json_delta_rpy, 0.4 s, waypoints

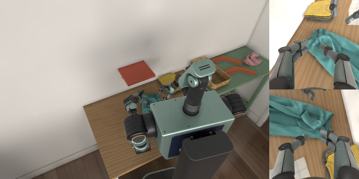R 564 -84 117, 23 47 -85, 97 -2 26, 32, tips 0 -25 146, 12 24 146, -12 24 147. L 586 57 116, 54 -59 -60, -83 -50 -26, 32, tips 0 25 146, 12 -24 147, -12 -24 147. Base. Camera -384 332 1297, 66 -14 -74, -24 -97 -3

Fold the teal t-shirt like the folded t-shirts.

{"right": {"position": {"x": 60.6, "y": 10.4, "z": -63.2}, "rotation": {"roll": -9.0, "pitch": 6.6, "yaw": -8.3}, "thumb": {"thumb_x": 0.0, "thumb_y": -0.3, "thumb_z": 0.1}, "index": {"index_x": 0.0, "index_y": -0.1, "index_z": 0.1}, "middle": {"middle_x": 0.0, "middle_y": 0.4, "middle_z": 0.2}}, "left": {"position": {"x": 67.1, "y": -36.9, "z": -62.1}, "rotation": {"roll": 1.0, "pitch": 3.9, "yaw": 2.1}, "grip": 0.26, "thumb": {"thumb_x": 0.0, "thumb_y": 0.0, "thumb_z": 0.1}, "index": {"index_x": 0.0, "index_y": 0.1, "index_z": 0.3}, "middle": {"middle_x": 0.0, "middle_y": 0.2, "middle_z": 0.3}}, "base": {"forward": 0.0, "left": -0.1, "turn_left": 0.0}}
